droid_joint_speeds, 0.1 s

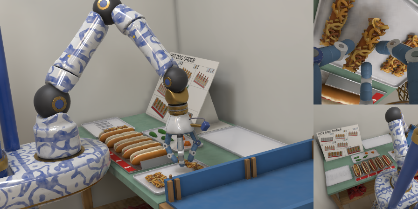R joints -9 36 -53 120 42 44 109, 383 -219 52, 0 -1 -100, -100 0 0, 34, tips 0 -26 146, 20 13 146, -21 13 146. Torso joints 548. Base. Camera -300 -1544 609, 41 88 -24, 89 -44 -9

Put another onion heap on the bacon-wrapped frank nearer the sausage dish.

[-0.49, -0.41, -0.17, 0.25, -0.37, -0.04, -0.06, 0.86, 0.000, 0.000, 0.000, 0.000, 0.000, 0.000, 0.000, 0.000, 0.000, 0.000, 0.000, 0.000, 0.00]
